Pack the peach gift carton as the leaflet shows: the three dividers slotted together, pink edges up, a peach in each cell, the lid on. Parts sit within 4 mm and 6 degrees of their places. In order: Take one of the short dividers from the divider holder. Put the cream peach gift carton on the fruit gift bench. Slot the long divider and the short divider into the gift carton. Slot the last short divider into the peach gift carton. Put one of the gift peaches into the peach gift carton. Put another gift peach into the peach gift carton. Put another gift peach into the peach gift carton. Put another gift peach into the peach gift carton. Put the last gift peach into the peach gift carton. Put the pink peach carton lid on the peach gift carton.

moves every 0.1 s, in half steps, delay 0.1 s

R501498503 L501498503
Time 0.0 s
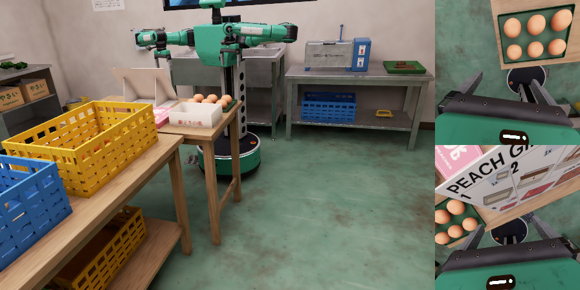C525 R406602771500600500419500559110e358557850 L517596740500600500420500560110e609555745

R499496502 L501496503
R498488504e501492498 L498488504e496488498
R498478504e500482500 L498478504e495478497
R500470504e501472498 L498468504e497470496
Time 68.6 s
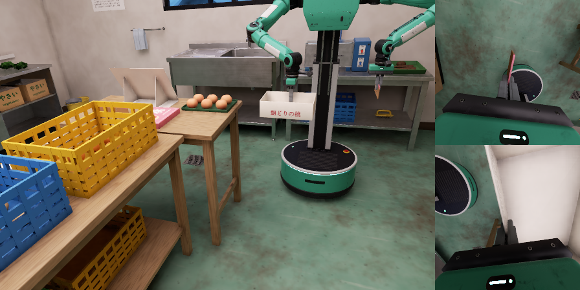C525 R588631651499600500466500406003e549548732 L703624655500600500406500534002e782522671

B503432500
B504430500
R501496503 B504428500
B503427500
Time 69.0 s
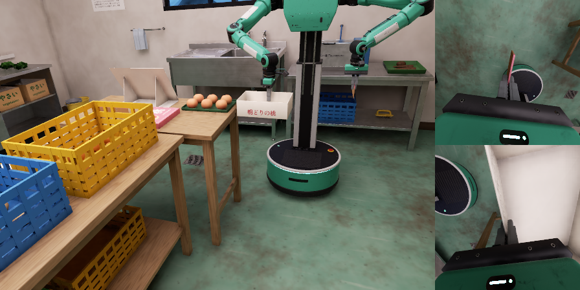C525 R559631660499600500466500406003e520548740 L674624664500600500406500534002e753522679

B503427500
B504427499
B504427500
B503429500
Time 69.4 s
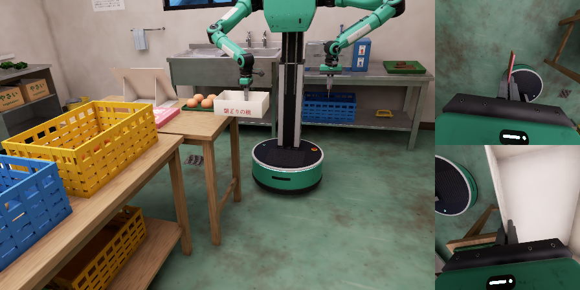C525 R528631669500600500466500406003e490548750 L643624673500600500406500534002e723522689

B503432500
B503435499
B503438500
B503443500
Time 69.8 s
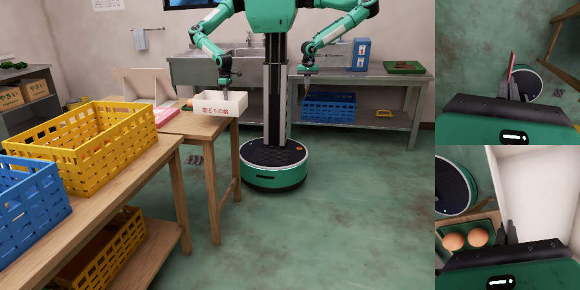C525 R501631678500600500465500406003e463548758 L616624682500600500406500534002e696522697

B502447500
B502452500
B502457500
B502463499
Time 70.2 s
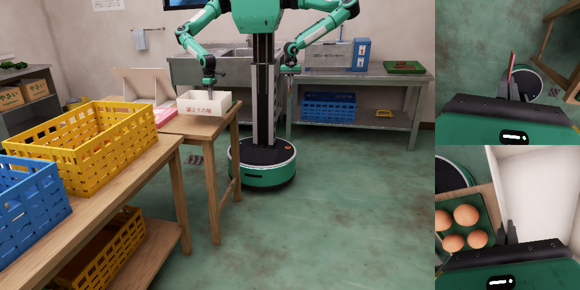C525 R481631684500600500465500406003e443548765 L595623688500600500406500534002e675522704

B501469500
B501476500
B501483500
B501490500
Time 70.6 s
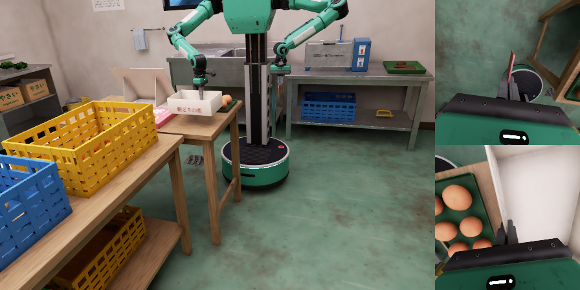C525 R470631688500600500465500406003e432548768 L585623691501600500406501534002e665522707

hold
hold
hold
hold
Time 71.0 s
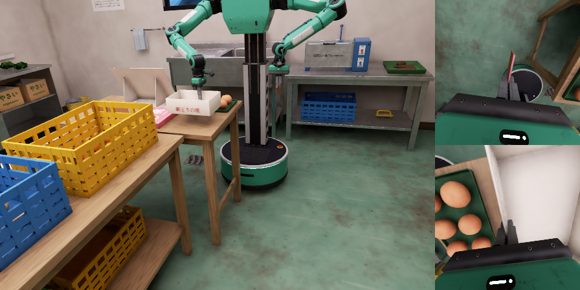C525 R470631688500600500465500406003e431548768 L585624691500600500406500534002e664522707

hold
R498500504
R499512502
R503526499
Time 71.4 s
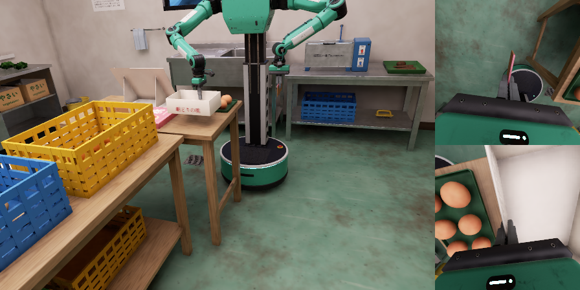C525 R470632688500600500465500406003e432548768 L584624691500600500406500534002e664522707

R505538498497498501500
R505546498
R504548497
R504544497
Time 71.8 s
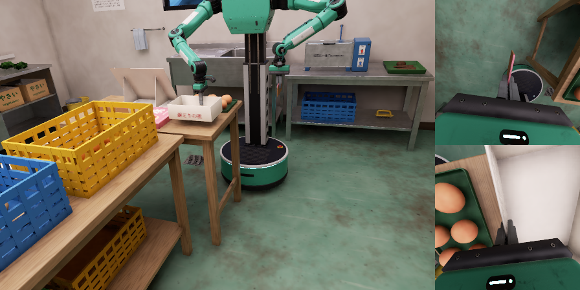C525 R471642687499600500466500406003e436553767 L585624691500600500406500534002e664522707

R503534499
R500524500497498501500
R499516502
R501510503
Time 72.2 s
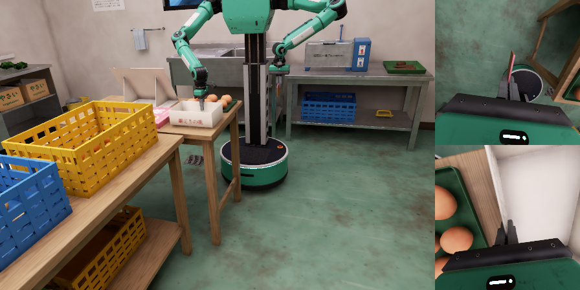C525 R471649686499600500467499406003e440556766 L584624691500600500406500534002e664522707

R499504502
hold
hold
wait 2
R499498502500500500524
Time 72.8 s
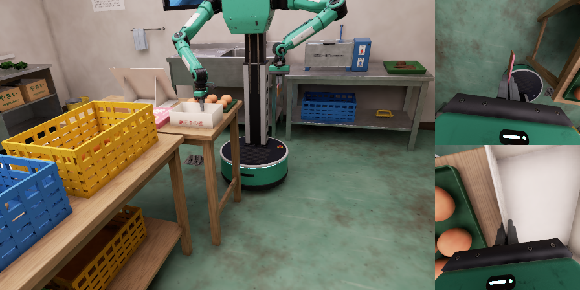C525 R471650686500600499467499406003e440557766 L585624691500600500406500534002e664522707

hold
hold
hold
R498488504
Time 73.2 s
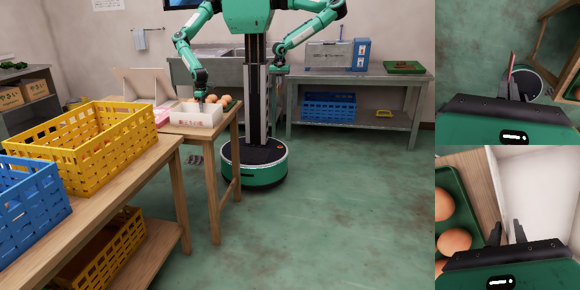C525 R471650686500600499467499406027e440557766 L585624691500600500406500534002e664522707

R498470504
R499446502
R501422503
R501410503
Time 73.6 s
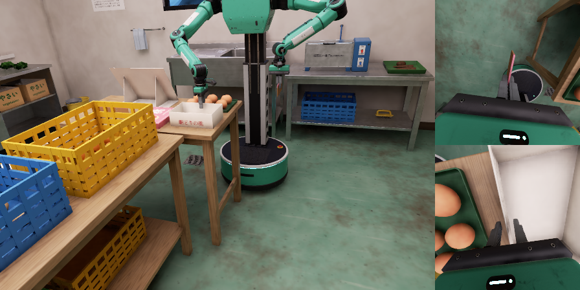C525 R471639686499600499467499406027e435552767 L584624691500600500406500534002e664522707

R501414503
R498434504
R499456502
R499474502
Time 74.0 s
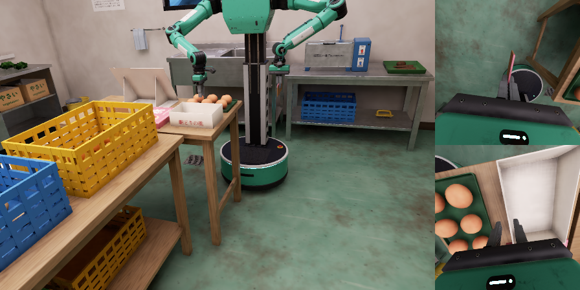C525 R471625686499600499467499406027e431546768 L584624691500600500406500534002e664522707

R501488503
hold
hold
hold
B500496500
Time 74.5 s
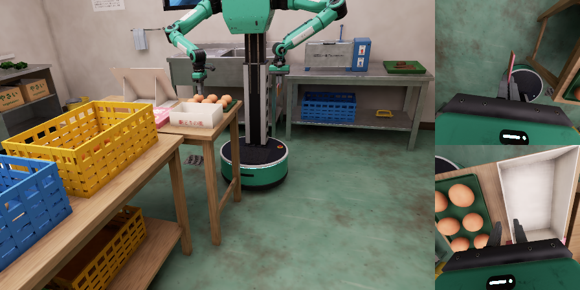C525 R471624686500600499467499406027e430545768 L584624691500600500406500534002e664522707

B502485500
B503470500
B505457500
B506448500
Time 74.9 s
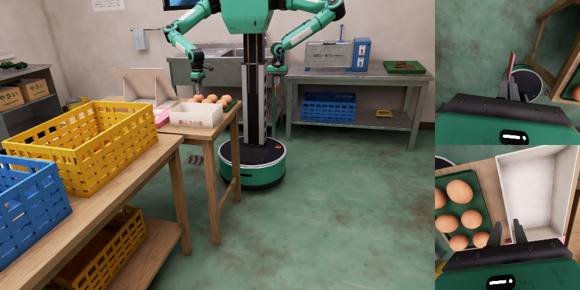C525 R464623688499600500467499405027e419545771 L577624693500600500406500534002e652522709

B506445500
B505446500
B505453500
B504465500
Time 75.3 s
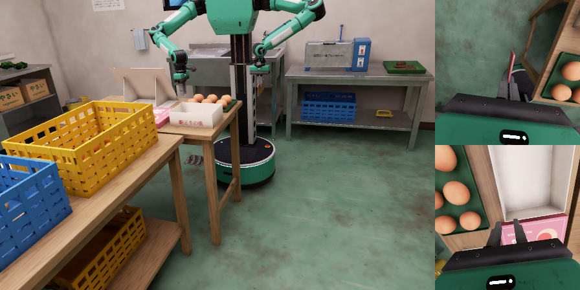C525 R439624694500600499467499406027e397545776 L553623699501600500406501534002e631522715

B502480500
B502490500
B506489500
B513479500
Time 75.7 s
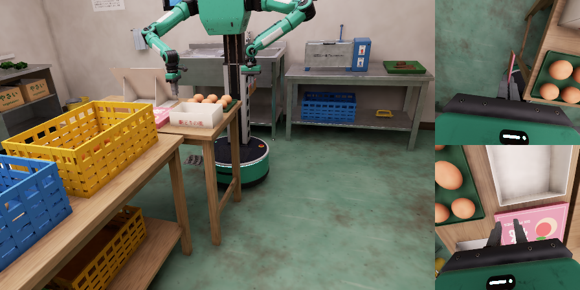C525 R432624696500600499467499406027e390545777 L545623701500600500406500534002e624522716

R491502500500502500500 B519466500
B525456500
B528450500
B530448500
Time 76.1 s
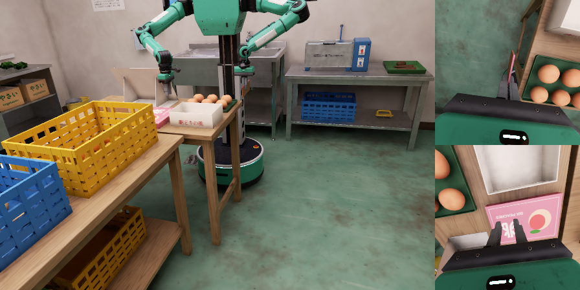C525 R414624692499600499466499406027e370545773 L527624697500600500406500534002e603523712

B529448500
B527453500
R504496504 B523460500
B517470499
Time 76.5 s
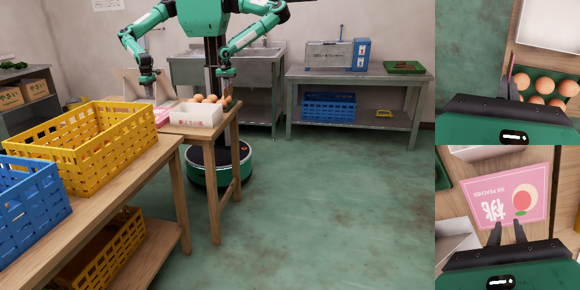C525 R390624688500600499467499406027e347545769 L503624694500600500406500534002e581522709

B511481499
hold
hold
hold
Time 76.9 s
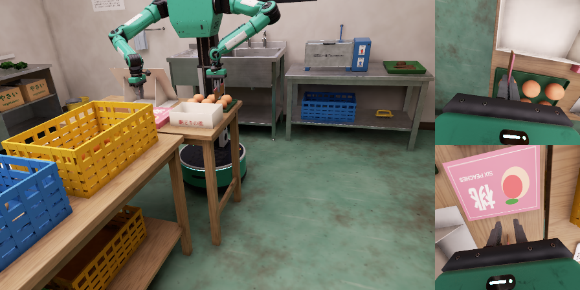C525 R381624687500600499466499406027e341545769 L495623692501600500406501534002e576522708

hold
hold
hold
hold
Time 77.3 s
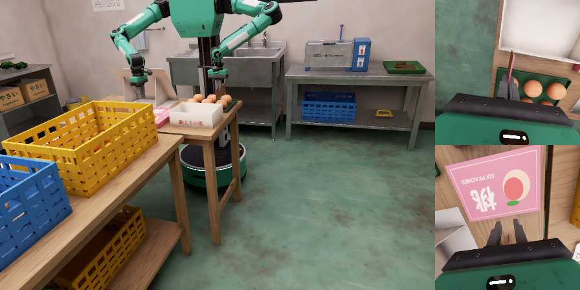C525 R383624687499600499466499406027e342545769 L496624692500600500406500534002e575522708

hold
hold
hold
R482502509499500497500
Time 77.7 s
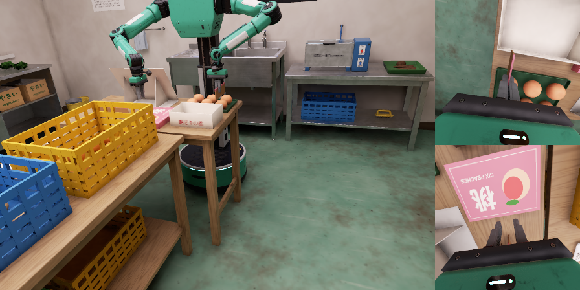C525 R383624687499600499466499406027e342545769 L496624692500600500406500534002e575522708

R462506517498500495500
R436508530497500492500
R416512538496500489500
R404514544495500488500
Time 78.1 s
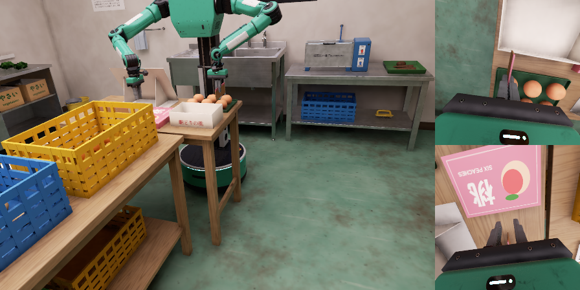C525 R373625691504600498466499406027e334545778 L496624692500600500406500534002e575522708

R402514545495500488500
R400514544497500487500
R401514542497500487500
R402514543495500488500
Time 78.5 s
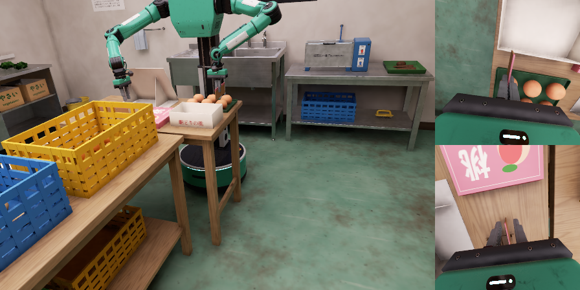C525 R351629700513599495466500406027e324545792 L496624692500600500406500534002e575522708

R402512543495500488500
R402514545496500487500
R402514543496500487500
R403514541496500489500
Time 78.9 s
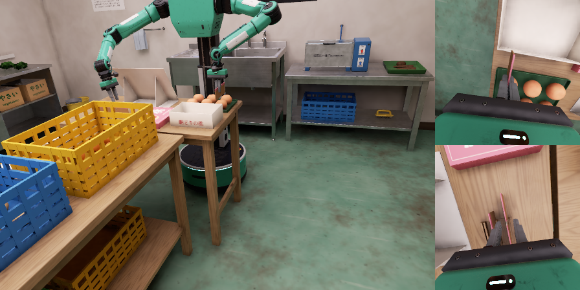C525 R330632710522597492466499406027e320546803 L496624692500600500406500534002e575522708

R406512540496500489500
R417510537496500489500
R433508531497500492500
R454506524498500495500
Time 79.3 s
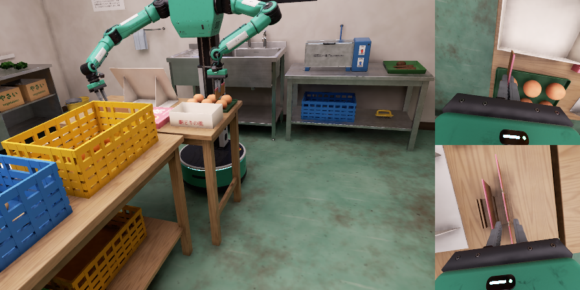C525 R311635718530595489467500406027e319547807 L496624692500600500406500534002e575522708

R473502513
R487500507
R498498504500500500500
hold
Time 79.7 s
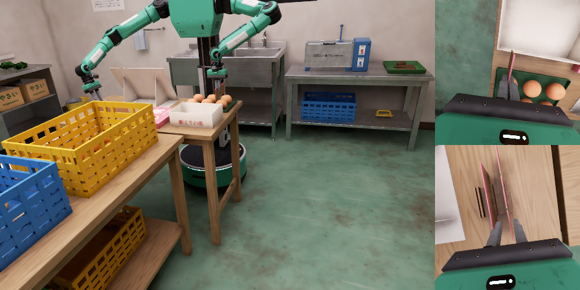C525 R305636720532594488467500406027e319547807 L496624692500600500406500534002e575522708

hold
hold
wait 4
R504512497500498500500
R505528494
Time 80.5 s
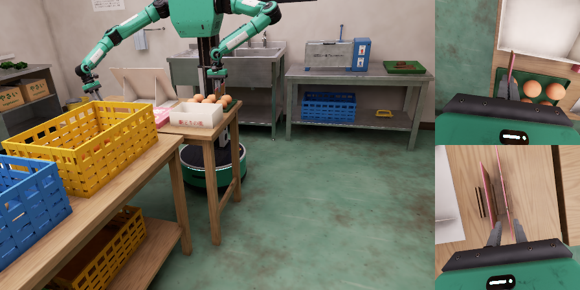C525 R305637720532594488467500406027e320548806 L496623692500600500406500534002e575522708

R505544494500498500500
R503550499
R504542502
R501526503
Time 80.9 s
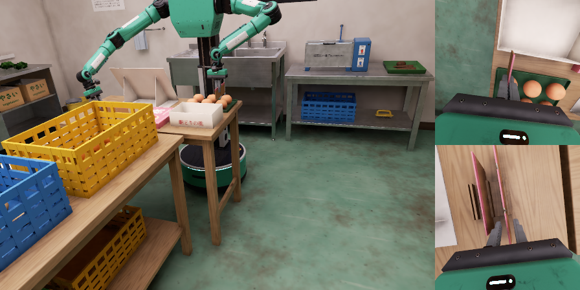C525 R306647719533594489468500405027e324553801 L496624692500600500406500534002e575522708

R501510503
R501502503
hold
R502498501500500500473
hold
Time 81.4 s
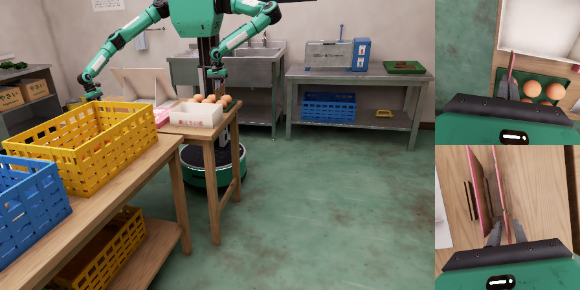C525 R306649719532594489468500405027e325554799 L496624692500600500406500534002e575522708

hold
R501496503
hold
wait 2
R501478503
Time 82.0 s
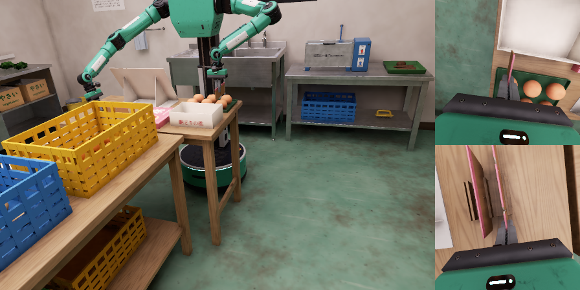C525 R306649719532594489468500405002e325554799 L496624692500600500406500534002e575522708

R501456503
R502432501
R506416501
R517408497
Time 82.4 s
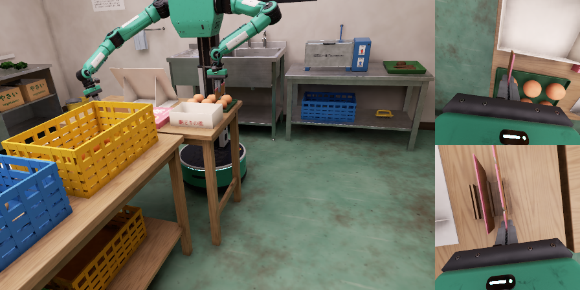C525 R306639719532594489468500405002e320547806 L496624692500600500406500534002e575522708

R530408493
R552414486
R571422479
R584430475
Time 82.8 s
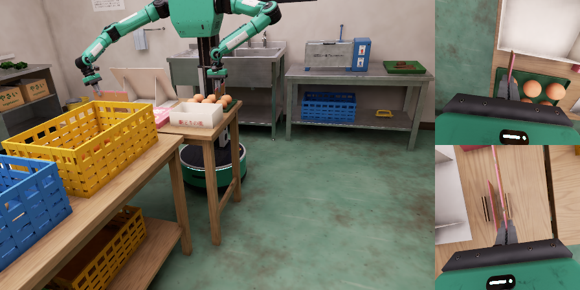C525 R314620716532594489468500405002e315540810 L496624692500600500406500534002e575522708

R589434475e496476487
R591438474
R594442473
R597448472
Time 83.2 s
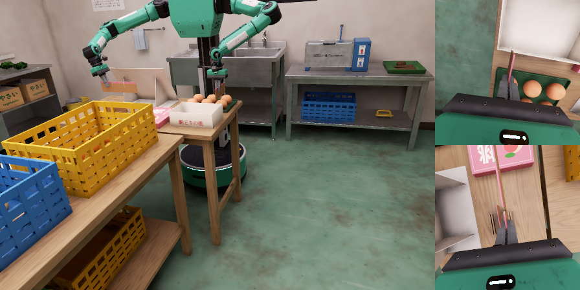C525 R333606710532594489468500405002e314535808 L496624692500600500406500534002e575522708

R599454471
R603462469
R605470470
R606478468
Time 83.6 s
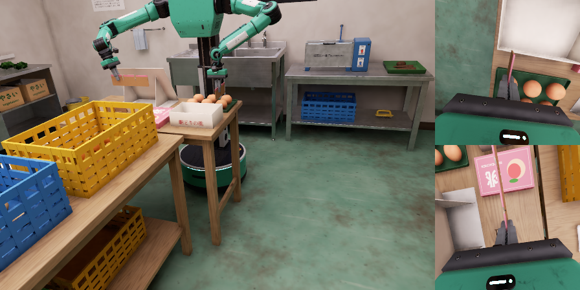C525 R354597703532594489468500405002e317535799 L496624692500600500406500534002e575522708

R606486468
R607492469
R607494469
R607496469
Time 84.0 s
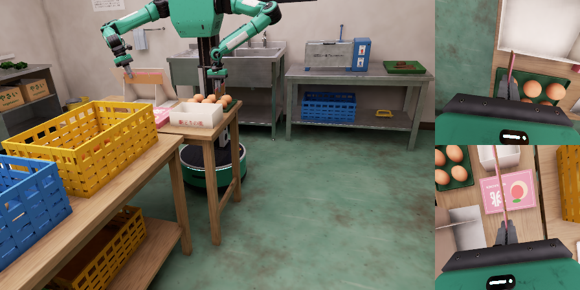C525 R377595696532594489468500405002e324538786 L496624692500600500406500534002e575522708

R606498471
R606498471e553508435
R606498471498502499500e555502434
R606498468e562506435
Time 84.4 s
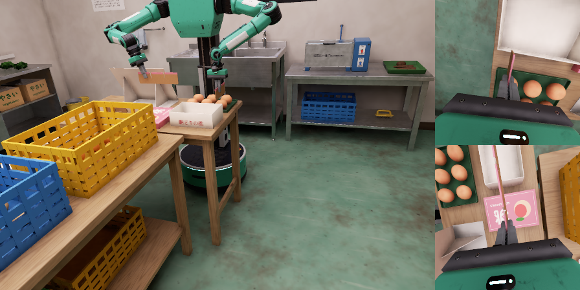C525 R400595688532594489468500405002e335539773 L496624692500600500406500534002e575522708

R606498468
R606498471
R606498471
R605504470
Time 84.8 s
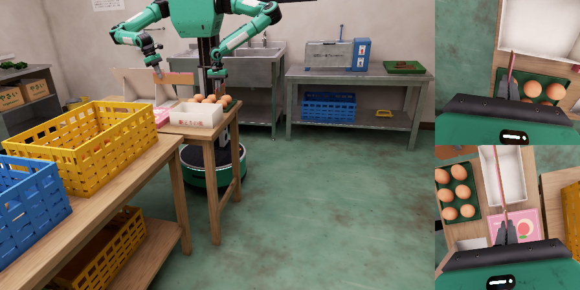C525 R423595681533594489467500405002e350541760 L496624692500600500406500534002e575522708

R599512471
R583536477
R563560482
R536578491
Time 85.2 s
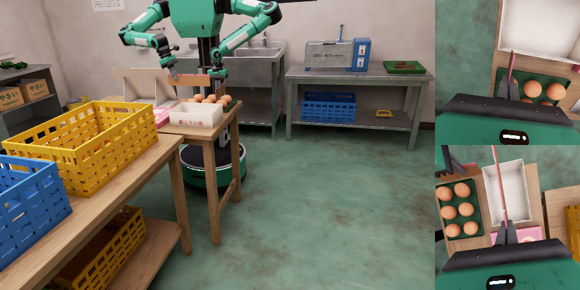C525 R443601674532594489467500405002e366545751 L496624692500600500406500534002e575522708

R514584498
R501584503
R498572504
R498552504
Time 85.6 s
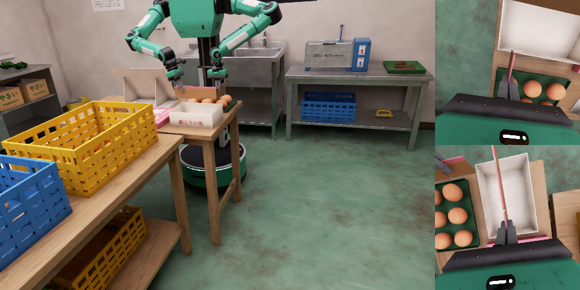C525 R447619673533594489467500405002e372553753 L496624692500600500406500534002e575522708

R498532504499500502500
R498514504
hold
R498498504
